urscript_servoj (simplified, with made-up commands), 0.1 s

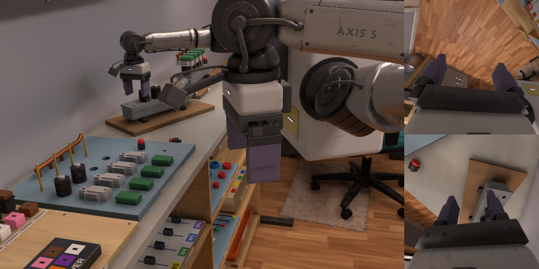R joints 74 85 -72 97 -91 93 -44, 427 -569 1057, 0 0 -100, 83 -56 0, 58. L joints 31 114 -9 127 121 -95 30, 283 440 1239, 0 0 -100, 0 -100 0, 94. Torso joints 525. Base. Camera 417 944 1476, -13 -92 -37, -99 16 -5
right: servoj([1.2967, 1.4829, -1.2548, 1.6923, -1.5902, 1.6167, -0.7672])
right: rq_move(99)
left: servoj([0.5398, 1.9853, -0.1602, 2.2196, 2.1041, -1.6667, 0.5287])
left: rq_move(0)
set_torso([0.525])
set_base([0.000, 0.000, 0.0000])

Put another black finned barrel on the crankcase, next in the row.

right: servoj([1.2906, 1.3961, -1.2456, 1.7343, -1.6085, 1.6260, -0.6437])
left: servoj([0.5411, 1.9851, -0.1614, 2.2195, 2.1042, -1.6666, 0.5283])
set_base([0.000, 0.000, -0.0001])
